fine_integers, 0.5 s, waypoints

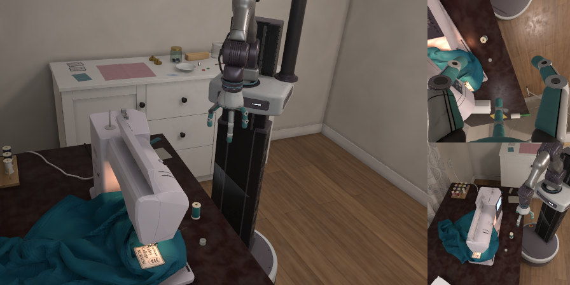R 386 63 344, -1 0 -100, 13 99 0, 106, tips 0 -59 123, 52 30 123, -52 30 123. Camera 1460 361 898, -84 -26 -48, -34 94 8
38586,6337,34411,-2049,-31236,67,10644,0,-5869,12321,5242,3027,12321,-5243,3027,12321

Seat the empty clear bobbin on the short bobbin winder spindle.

44052,6083,23107,-3878,-31198,-1,8827,0,-4933,12323,4248,2478,12322,-4249,2478,12322
